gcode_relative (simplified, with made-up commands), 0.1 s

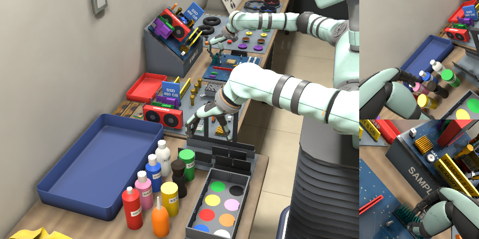R 636 -415 34, 1 -1 -100, 100 5 1, 14, tips 12 23 105, 18 50 105, 2 50 105. L 426 406 234, -6 0 -100, -100 -1 6, 81, tips 13 10 103, 18 -89 104, 3 -90 105. Base. Camera 216 1151 841, 30 -76 -58, -94 -34 -4

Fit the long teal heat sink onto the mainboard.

T1 G91 G1 X-1.6 Y4.5 Z10.6 A0.0 B0.0 C0.0 S13.6
T1 M100 (thumb) -0.1 -1.5 0.5
T1 M100 (index) 0.0 1.0 -0.3
T1 M100 (middle) -0.5 1.7 0.2
T2 G91 G1 X-0.3 Y0.1 Z0.1
